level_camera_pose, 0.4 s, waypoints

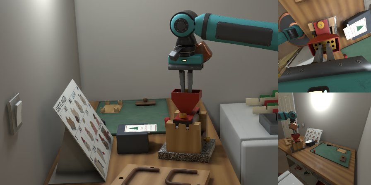R 142 388 1525, 0 100 1, -95 0 31, 12. Base. Camera 616, -1 25 97, 100 5 0
R536597631500600501405500531012 B500500500

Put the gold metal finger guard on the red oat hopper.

R536600632500600501405500531006
